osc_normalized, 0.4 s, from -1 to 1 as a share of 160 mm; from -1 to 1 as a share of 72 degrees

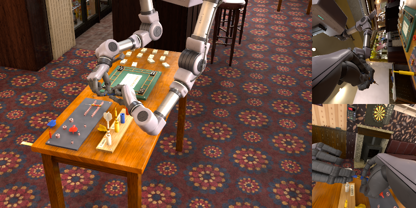R 430 -20 189, 15 46 -88, 98 2 18, 0, tips 15 37 109, 21 54 110, 5 45 63, -12 43 56, -28 40 51. L 411 19 203, 31 -92 -23, 71 38 -59, 0, tips 16 -41 124, 21 -52 124, 5 -54 126, -12 -41 58, -27 -38 54. Base. Camera 1218 1005 940, -63 -58 -52, -69 73 2

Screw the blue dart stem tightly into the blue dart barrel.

[0.000, 0.000, 0.000, 0.000, 0.000, 0.000, 1.00, 0.000, 0.000, 0.000, 0.000, 0.000, 0.000, 0.000, 0.000, 0.000, 0.000, 0.000, 0.000, 0.000, 0.000, 0.000, 0.017, 0.007, 0.000, 0.223, -0.541, -0.170, 1.00, 0.000, 0.000, 0.000, 0.000, 0.000, 0.000, 0.000, 0.000, 0.000, -0.001, -0.010, -0.016, 0.000, -0.004, -0.007, 0.000, 0.000, 0.000]
